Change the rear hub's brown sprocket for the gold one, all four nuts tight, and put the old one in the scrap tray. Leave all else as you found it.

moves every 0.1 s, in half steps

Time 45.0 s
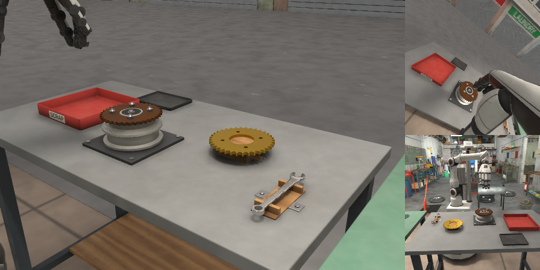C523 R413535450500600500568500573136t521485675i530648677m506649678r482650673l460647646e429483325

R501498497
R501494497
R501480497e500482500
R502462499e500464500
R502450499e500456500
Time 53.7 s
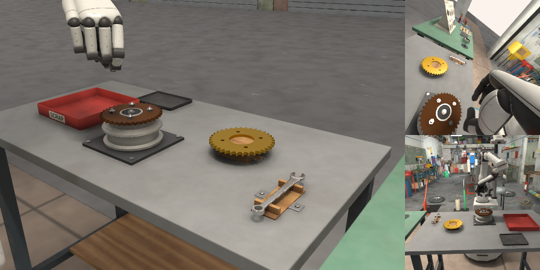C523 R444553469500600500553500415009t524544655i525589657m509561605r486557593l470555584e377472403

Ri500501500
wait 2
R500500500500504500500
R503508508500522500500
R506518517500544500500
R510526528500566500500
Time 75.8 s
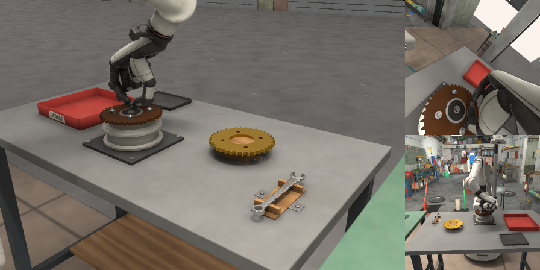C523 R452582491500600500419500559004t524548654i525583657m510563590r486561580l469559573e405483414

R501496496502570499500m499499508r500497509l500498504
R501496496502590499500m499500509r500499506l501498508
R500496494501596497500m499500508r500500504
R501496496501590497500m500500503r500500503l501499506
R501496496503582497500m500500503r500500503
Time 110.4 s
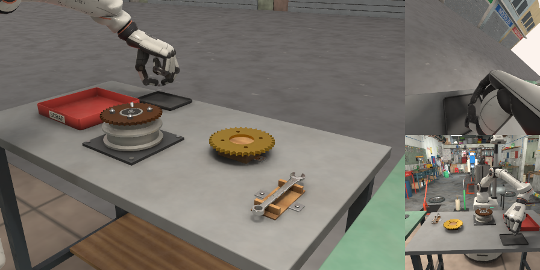C523 R462590562505600501598495518000t524551654i526579657m510564589r486561580l469560573e393508454

hold
R501498496
hold
R492506507
R477518525
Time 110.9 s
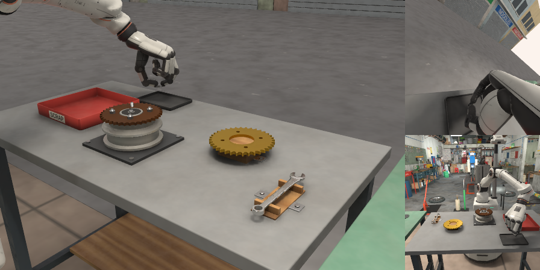C523 R461590563505600502598495518000t524551654i526579657m510564589r486561580l469560573e393508454

R469528537
R470530534
R477526525
R488522513
R493518505
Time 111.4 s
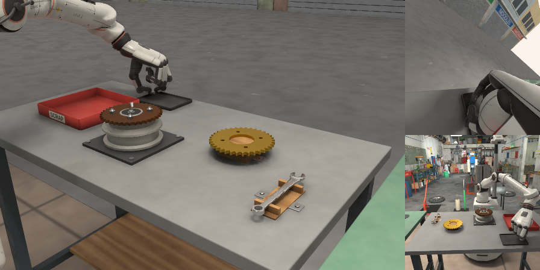C523 R455599571505600501598495518000t524551654i526579657m510564589r486561580l469560573e391518461

R498514501
R499508498
hold
R501504497
hold
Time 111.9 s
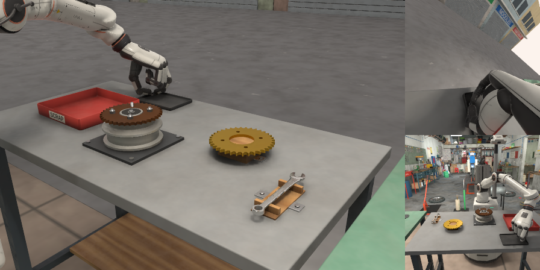C523 R454600572505600502598495518000t524551654i526579657m510564589r486561580l469560573e391518461

hold
R501494496
R502484495
R514480484
R527482473
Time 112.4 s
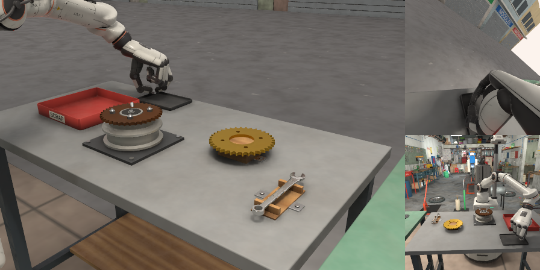C523 R456598570505600502598495518000t524551654i526579657m510564589r486561580l469560573e391517460

R531490468
R527500469
R518508479
R509514488
R502514495
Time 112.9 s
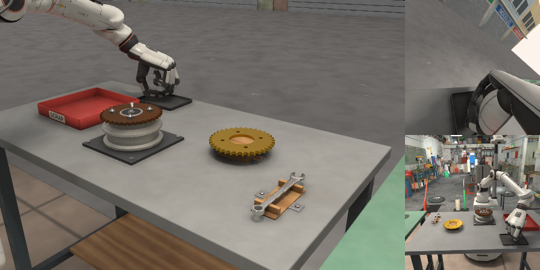C523 R461600565505600502598495518000t524551654i526579657m510564589r486561580l469560573e394512457

R501510497
hold
hold
hold
Rt501502499i500498499
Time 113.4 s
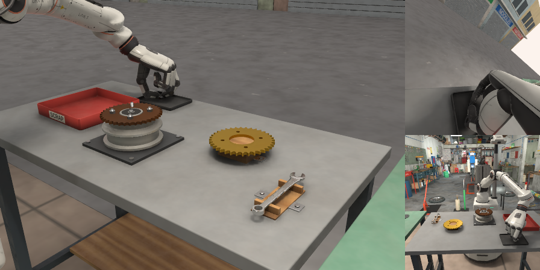C523 R461601565505600502598495518000t524551654i526579657m510564589r486561580l469560573e394513457

Rt499500500i500499500
Rt500499500i500501500
Rt500498500i500502500
Rt500497500i500503500
Rt500494500i499508500m500499505r500498503l500499502
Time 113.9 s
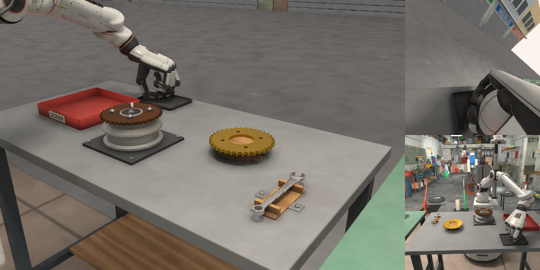C523 R461601565505600502598495518002t524549654i526581657m510564589r486561580l469560573e394513457

Ri499508500m500498510r500499505l501497507
Rm499497511r500499505l501498505
Rm499500508r500498509l501498507
Rm499500506r500498507l501499506
Rm500500503r500499507
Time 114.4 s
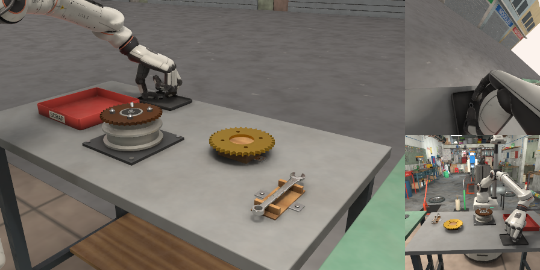C523 R461601565505600502598495518010t524544654i525589657m509562603r486557591l469556583e394513457

Rm500500503r500500503
Rr500500502l501500501
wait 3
R501488497
R501474497
R498452488
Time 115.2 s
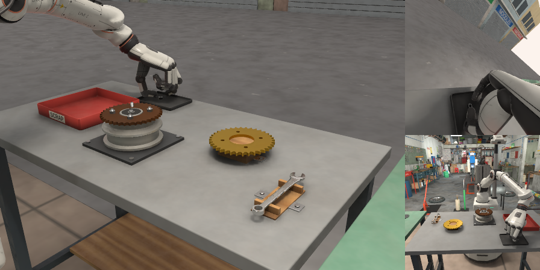C523 R462599565505600502598495518010t524544654i525589657m509562605r486557594l470556584e394512457

R497434474
R496422459
R495416444
R490418431500510500500
R487426422498526501500
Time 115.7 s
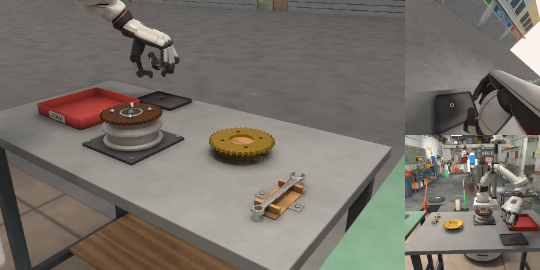C523 R460578553506600503599494515010t524544654i525589657m509562605r486557594l470556584e390496445

R484446421497546503500
R483472423497566503500
R482492426497580503500
R481502430497582503500
R481504430497582503500
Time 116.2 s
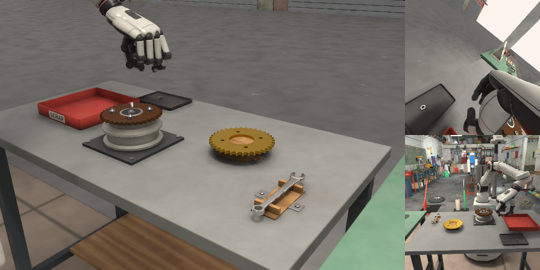C523 R456571534504600502593496462010t524544654i525589657m509562605r486557594l470556584e388495444

R481504430495582504500
R480504428495584504500
R479506425497590503500
R478508423498592505500
R480508420498594505500
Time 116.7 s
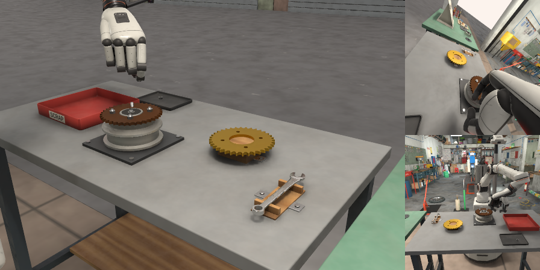C523 R451571515503600500537499407010t524544654i525589657m509562605r486557594l470556584e395501448

R479508418499594504500
R478506423499590504500
R479504425497584503500
R482504432497574503500
R482506438499568504500
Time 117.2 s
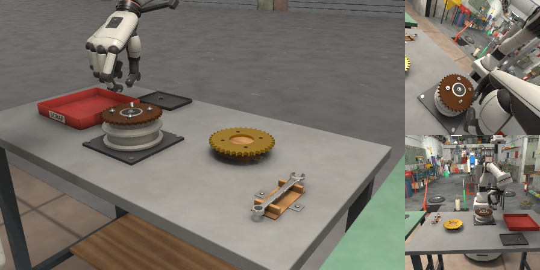C523 R446573494502600500450501413010t524544654i525589657m509562605r486557594l470556584e402496438

R483504442501566504500
R485504446501562502500
R484508450501558502500
R487514458501548502500
R490518467501536502500
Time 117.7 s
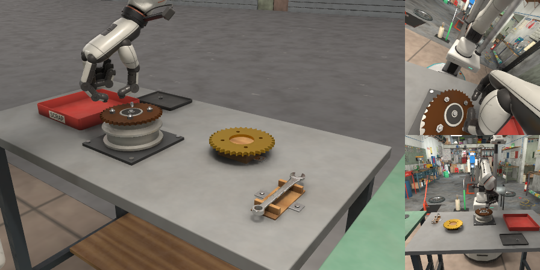C523 R442575481502600500412501453010t524544654i525589657m509562605r486557594l470556584e402487425

R495522481501520502500
R498524490501508502500
R499520496
R499516498
R499508498
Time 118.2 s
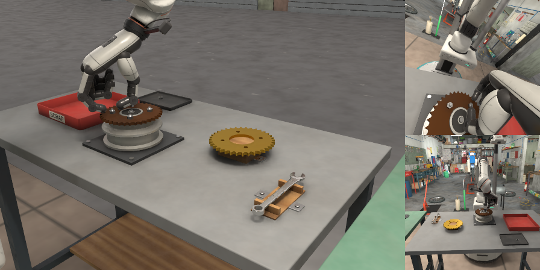C523 R441581478500600500408500461010t524544654i525589657m509562605r486557594l470556584e403486423

hold
R499498498
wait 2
R499500498t500505501i500494500
R499502498
R499502498500498500500i500494499
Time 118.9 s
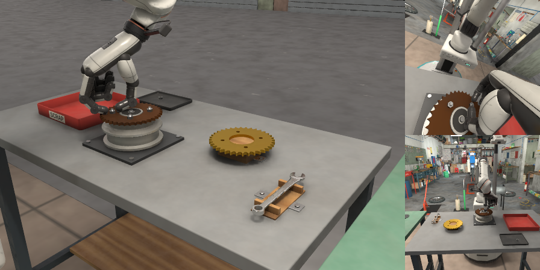C523 R441582478500600500408500461003t524548655i525584657m509562605r486557594l470556584e403486423

Rt501503500i501494500
hold
R499500498500498500500t500503500i500495500
Rt500504500i499500500
R501500497502496499500t500500499i500499499
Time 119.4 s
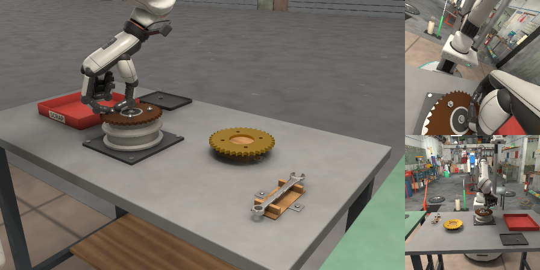C523 R441582478501600500409501459000t524551655i526581657m509562605r486557594l470556584e403486424

R499500498502482499500t501502498i501497498m500500499r500500498l500500499
R497500497500460500500i501495498m500500496r500500496l500500496
R499500496500430500500m500500495r500500496
R498500494500406500500t500503499m500500495r500500496l501501496
R498500494497394499500m500500495r500501496l501501497
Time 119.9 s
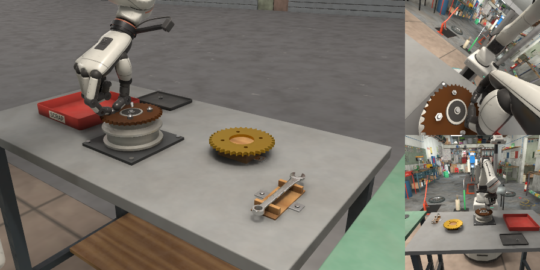C523 R441582478500600502447502415000t525551654i526579656m509562599r486557589l470556580e399486427

R499500496497390497500l500501497
R501500496497390497500m500501497r500501497
R501500496497390499500
R501500496499390498500
R502500495499390498500
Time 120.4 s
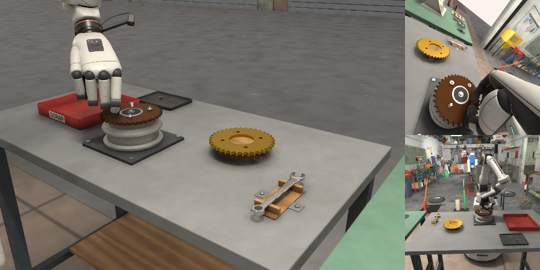C523 R441582477500600501537501407000t524551654i526579656m509563596r486558585l469557577e384478418

R502500495499388498500
R503500497499392498500
R503500497501394497500
R501500497502398499500
R501500497502402499500
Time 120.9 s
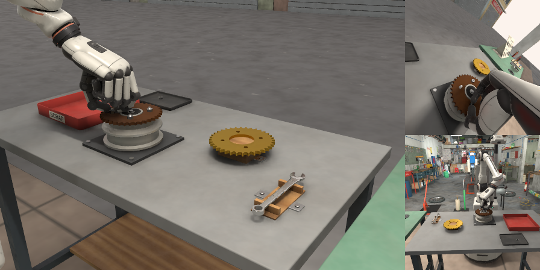C523 R442582477499600500600501493000t524551654i526579656m509563596r486558585l469557577e372470393

R501500497502406499500
R501500497504420499500
R499500498504436499500
R499500498504448499500
R501502497504458499500
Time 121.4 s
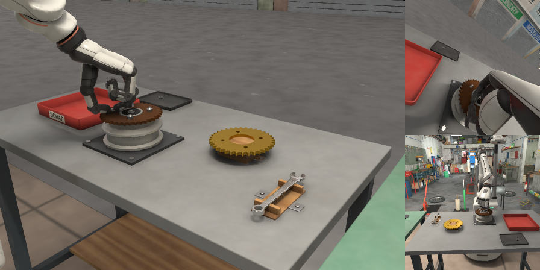C523 R442582477500600500585500552000t524551654i526580656m509563596r486558585l469557577e365470380

R501502497502466499500
R501500497502470499500
R501500497503472501500
R501502497503474501500
R499502498502476499500
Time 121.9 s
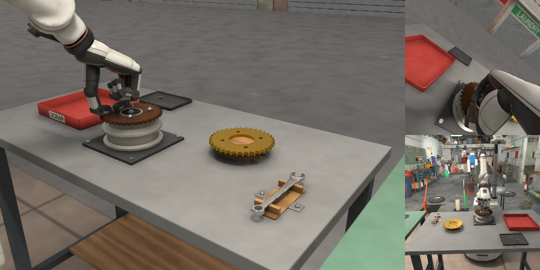C523 R443582477501600500565499576000t525551654i526580656m509563596r486558585l469557577e364470380

R499502498500476500500
R501502497501474502500
R501502497501472502500
R499502498501468502500
R500502500503466501500
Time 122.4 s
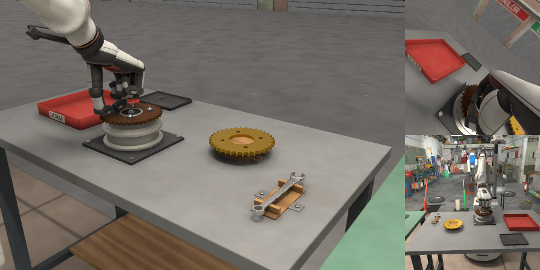C523 R443582477501600500542500591000t525551654i526580656m509563596r486558585l469557577e365470383

R499502498503460501500
R499502498501454502500
R500502500501446502500
R500502500501436502500
R500502500501426502500
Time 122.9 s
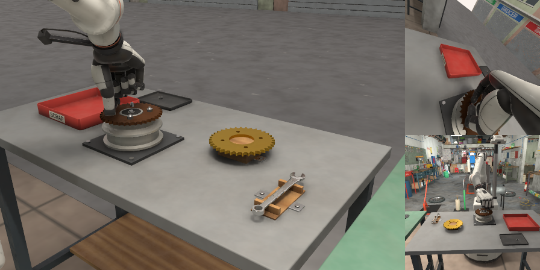C523 R443582478502600500498500600000t525551654i526580656m509563596r486558585l469557577e374470390

R500502500499418503500
R498502501499410503500
R498502501499404504500
R497504499499418504500
R499504498497438503500
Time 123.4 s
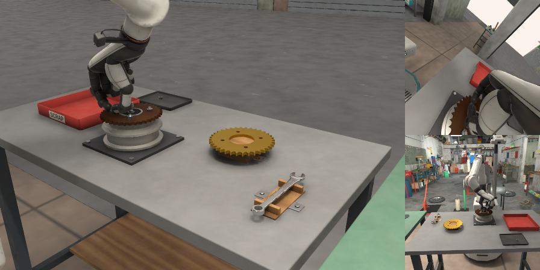C523 R442582478502600502422501563000t524551654i526580656m509563596r486558585l469557577e393475403

R499502498497462503500
hold
hold
Rt500502499r499501500
R501500497t500501500i500498500r500501500
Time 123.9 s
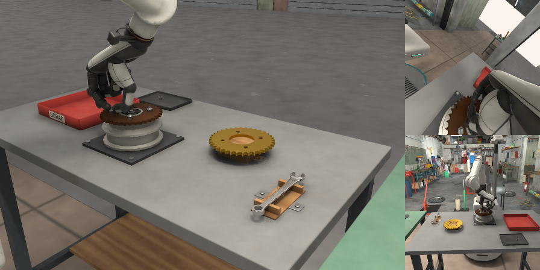C523 R442582479501600500416500553000t524551654i526580656m509563596r486559585l469557577e397477407

Rt500499500i500501500r501500500
R501500497500502500500r500499500
Rt500498500i500502500
R499498498500506500500t500497500i500502500
R499498498500522500500t500495500i499504500
R499498498500544500500i499507500m500500503r500500503l500500502
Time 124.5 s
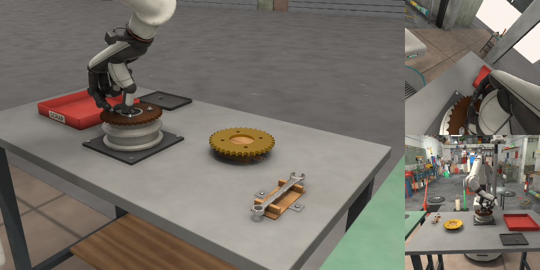C523 R443582478500600500420501560004t524548654i526583656m509563596r486558585l469557577e396477406

R501498496502572499500t500498500i499505500r500501505
R501498496502592499500m500500503r500501505l500500502
R501496496502596499500m500500503r500500503l500500502
R501496496503592497500m500500503r500500503l500500502
R500496494502582495500m500500503l500500502
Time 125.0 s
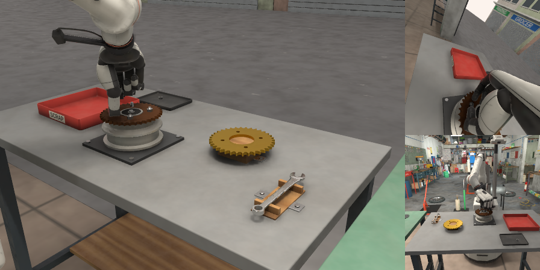C523 R443582478499600499487501599008t524546654i525588656m509563600r486558591l469557581e379471392

R498496494502574495500m500500503r500499502l501500502
R499496496503562497500m500500503r500499502l501500502
R499496498501552497500m500500503
R499496498501544496500l500499501
R497498499501538496500l500499501
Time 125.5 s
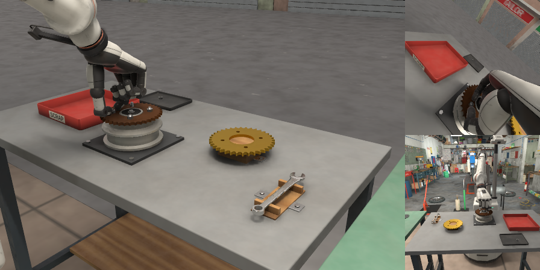C523 R443582477499600500543500590008t524546654i525588656m509562604r486557594l469557583e366470383

R497498499499534498500
R500498500499530498500l501499501
R499498498499526498500
R499498498499526498500
R499498498499528498500
